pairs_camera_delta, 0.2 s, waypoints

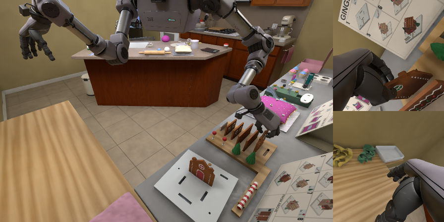R -490 -210 610, -1 87 50, -96 -14 22, 96, tips 15 -12 123, 26 105 124, 5 106 125, -16 106 122, -40 102 103. L 457 102 735, 33 58 75, -66 -43 62, 16, tips 15 -32 124, 22 -62 125, 5 -63 126, -11 -40 66, -27 -38 60. Base. Camera 630, -1 -82 -57

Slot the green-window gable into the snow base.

L: position x=+0 y=+1 z=+1 rotation rx=-0.1 ry=+0.1 rz=+0.0 grip=+1 thumb thumb_x=+0 thumb_y=+0 thumb_z=+0 index index_x=+0 index_y=+1 index_z=+0 middle middle_x=+0 middle_y=+0 middle_z=+0 ring ring_x=+0 ring_y=+0 ring_z=+0 little little_x=+0 little_y=+0 little_z=-1 | base forward=+0 left=+0 turn_left=+0.0
